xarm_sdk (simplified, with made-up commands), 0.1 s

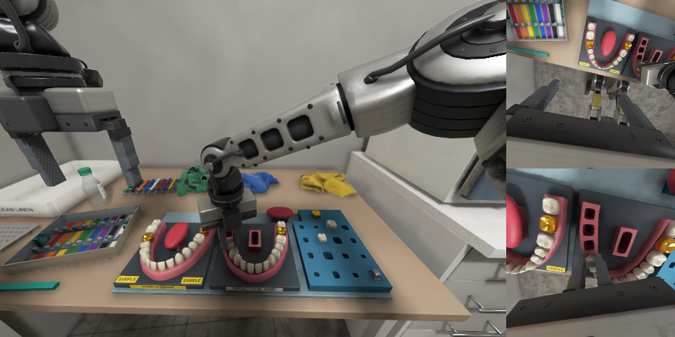R 408 57 75, 0 0 -100, 39 -92 0, 18. L 352 244 273, 0 0 -100, 0 -100 0, 110. Base. Camera 132 1 395, 90 1 -43, 1 -100 0
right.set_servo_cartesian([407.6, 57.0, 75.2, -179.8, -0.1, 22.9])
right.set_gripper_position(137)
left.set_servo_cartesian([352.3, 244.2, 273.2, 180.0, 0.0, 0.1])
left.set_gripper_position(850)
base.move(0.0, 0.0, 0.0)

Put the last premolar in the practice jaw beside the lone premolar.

right.set_servo_cartesian([407.6, 56.9, 61.5, -179.8, 0.1, 22.9])
right.set_gripper_position(0)
left.set_servo_cartesian([352.4, 244.2, 273.1, 180.0, 0.0, 0.1])
